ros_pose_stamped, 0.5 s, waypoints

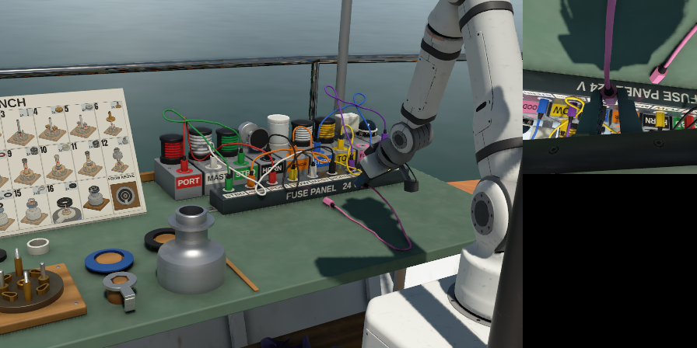R 591 -128 917, 70 -4 -71, -12 98 -16, 16. Camera -517 771 1429, 82 -46 -34, -48 -88 3
pose: {position: {x: 0.5915, y: -0.1282, z: 0.9172}, orientation: {x: -0.085, y: 0.921, z: -0.055, w: 0.375}}
gripper: {position: 0.0164}

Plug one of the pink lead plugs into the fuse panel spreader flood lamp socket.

pose: {position: {x: 0.5939, y: -0.1864, z: 0.9572}, orientation: {x: -0.402, y: 0.850, z: -0.203, w: 0.274}}
gripper: {position: 0.0004}
